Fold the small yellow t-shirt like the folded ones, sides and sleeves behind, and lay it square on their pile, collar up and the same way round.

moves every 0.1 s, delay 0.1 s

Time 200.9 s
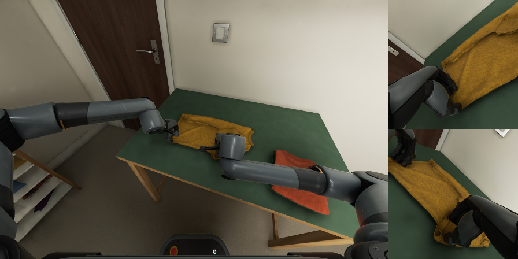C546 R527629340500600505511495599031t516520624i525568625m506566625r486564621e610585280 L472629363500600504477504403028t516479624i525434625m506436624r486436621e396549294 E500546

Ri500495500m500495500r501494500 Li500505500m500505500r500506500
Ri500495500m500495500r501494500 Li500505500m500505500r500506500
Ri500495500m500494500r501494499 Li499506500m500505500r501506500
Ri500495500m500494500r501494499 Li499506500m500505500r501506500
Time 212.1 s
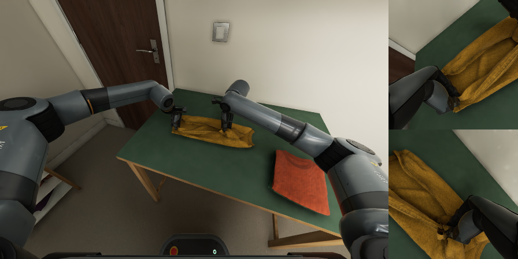C547 R537622370495592460510540591000t516532623i523546623m506546624r487547621e596576297 L476624376496598480479480404000t517467623i523453624m506455624r487452621e409551303 E500546

R501500503506500499500t503519494i500495498m500502499r499507501 L501500503504500500500t502483494i500504498m500498499r499494500
R501500504508500499500t501501499i501513502m500516501r498521502 L501500504505500499500t501500499i501488501m500484501r498480502
R502500504509500499500t501487501i502525502m500525501r498522500 L502500504506500499500t500512501i502479501m500475501r498479500
R502501504509500499500t501483501i502524501r498520499 L501501504507500499500t500516502i502476500
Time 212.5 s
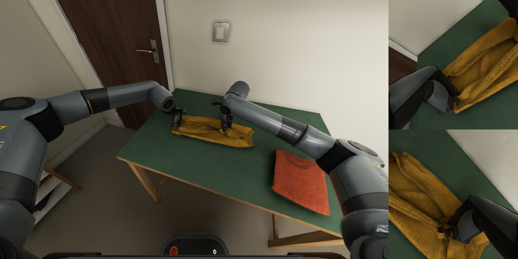C547 R537622371496594467510533594000t516534623i524550625m506551624r487555622e598577296 L477624378497599485479484403000t517465622i524449625m506450624r487445622e409551303 E500546

R502501505510500499500t500486501i501515500m500513500r499510498 L502500504508500498500t500514501m500487500r499493498
R502500506511500498500t500495500i501508499m500507500 L502500505508500498500t500506500i501492500m500494500r499494499
R503500506511500498500i500503499 L502500505508500498500t500501500
R503501507511500499500r500501500 L502500505509500498500
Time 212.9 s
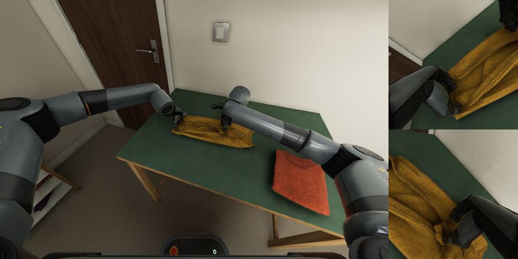C547 R538623375499599484511516598038t517519624i526573625m506574625r485574621e601578293 L478624381499600498479497402037t517480623i526426625m506428625r485428621e407551302 E500546

R503502507511500499500 L502500505509500498500
R503500508510500499500e505500495 L503499506508500498500i500501500
R504500509508499499500 L502499507506500498500
R505500511507499499500 L503499507505500499500
